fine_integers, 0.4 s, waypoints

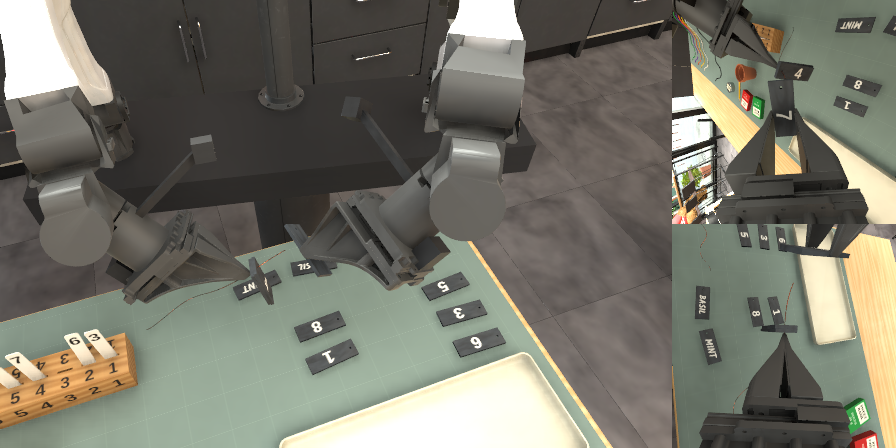R 444 -78 171, 25 65 -72, 96 -6 28, 0. L 462 9 221, 11 -70 -71, -46 59 -66, 24. Camera 812 -21 666, -65 10 -76, 15 99 0
44407,-7821,17065,-18414,-19388,-9981,0,46189,946,22059,7414,-27316,11682,2378

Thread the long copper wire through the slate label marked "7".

44395,-7834,17041,-18437,-19392,-9969,0,46372,-79,21337,7526,-27281,11759,1378
